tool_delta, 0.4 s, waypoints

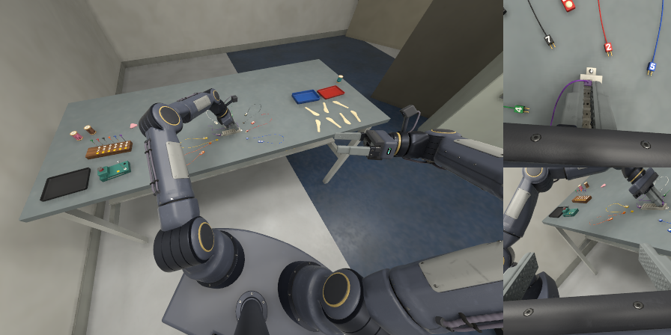R 266 378 345, -94 23 27, 35 42 84, 110. L -86 640 694, 44 88 15, 33 0 -95, 7. Camera 1520, 0 83 56, 100 0 0

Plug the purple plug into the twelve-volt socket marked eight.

R500500500500500500500 L500500500499500501509
